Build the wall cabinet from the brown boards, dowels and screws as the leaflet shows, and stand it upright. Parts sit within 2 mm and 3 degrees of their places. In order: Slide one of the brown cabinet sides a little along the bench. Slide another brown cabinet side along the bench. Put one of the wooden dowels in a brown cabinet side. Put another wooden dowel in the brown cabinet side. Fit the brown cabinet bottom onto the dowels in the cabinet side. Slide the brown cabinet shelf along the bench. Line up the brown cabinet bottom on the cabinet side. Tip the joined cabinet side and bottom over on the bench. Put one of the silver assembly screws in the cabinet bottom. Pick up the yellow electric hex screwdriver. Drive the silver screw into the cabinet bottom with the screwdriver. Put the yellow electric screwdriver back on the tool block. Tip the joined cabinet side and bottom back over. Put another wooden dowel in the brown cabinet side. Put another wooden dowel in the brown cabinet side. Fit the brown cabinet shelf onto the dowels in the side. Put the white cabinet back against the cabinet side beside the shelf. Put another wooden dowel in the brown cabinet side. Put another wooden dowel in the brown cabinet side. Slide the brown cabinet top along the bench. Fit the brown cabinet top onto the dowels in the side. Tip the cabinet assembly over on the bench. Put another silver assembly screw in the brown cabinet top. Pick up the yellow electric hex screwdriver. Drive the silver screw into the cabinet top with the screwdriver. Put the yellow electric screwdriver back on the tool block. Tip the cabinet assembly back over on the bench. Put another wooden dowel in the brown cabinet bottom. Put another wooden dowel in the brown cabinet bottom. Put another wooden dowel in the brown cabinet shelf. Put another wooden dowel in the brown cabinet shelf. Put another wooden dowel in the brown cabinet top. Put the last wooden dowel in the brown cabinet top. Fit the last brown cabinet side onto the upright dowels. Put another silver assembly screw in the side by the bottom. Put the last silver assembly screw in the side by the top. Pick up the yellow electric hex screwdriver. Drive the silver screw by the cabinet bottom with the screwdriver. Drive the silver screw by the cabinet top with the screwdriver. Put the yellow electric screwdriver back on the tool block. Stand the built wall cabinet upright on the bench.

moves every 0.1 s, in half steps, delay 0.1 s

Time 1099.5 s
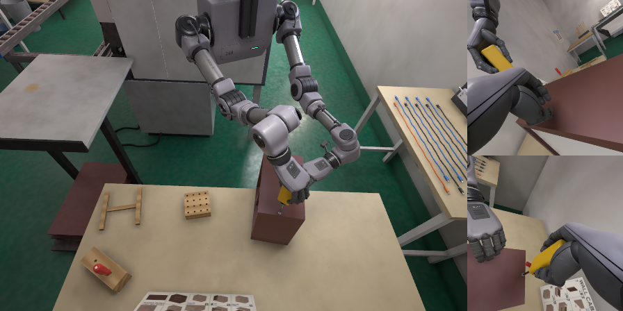C553 R550657341500600501580501439035t514522624i523571625m505572625r487573621l468566609e506644422 L568692368458588479580547538014t515467623i522438625m505438625r488437622l468436610e581651459

Rr499492498
Rr499492498
R499504504m500481493r499492499
R499510504r499494499
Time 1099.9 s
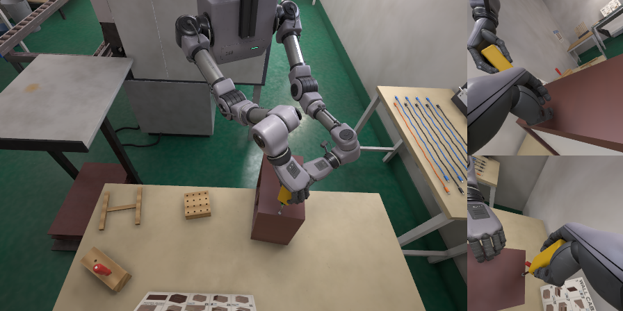C553 R550657341500600501579501439035t518521624i523571625m505571625r487571621l468566609e506644422 L568692368458588479580547538014t515467623i522438625m505438625r488437622l468436610e581651459

R498514506t510557466i497467486r499495499
R498518506m500483494r499495499
R496522507t507556466i497466486r499496500 Lt495528502
R496524507r499496500
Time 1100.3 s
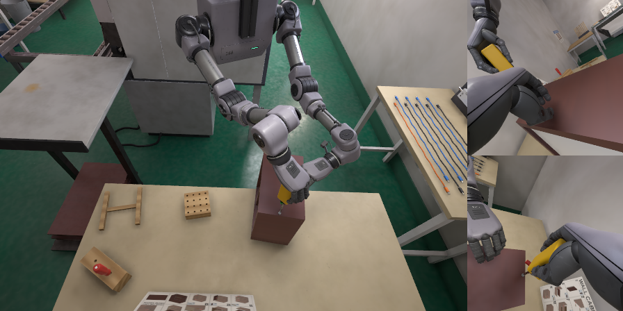C553 R551658341501600500579500438034t521522624i523572625m505570624r487569621l468566609e506645422 L568692368458588479580547538015t516467624i522438625m505438625r488437622l468436610e581651459

Rr499496499
R496526507r499494499 Lt494528502
Rt508557467i497468488r501491498
R495526506t509557467r501491498
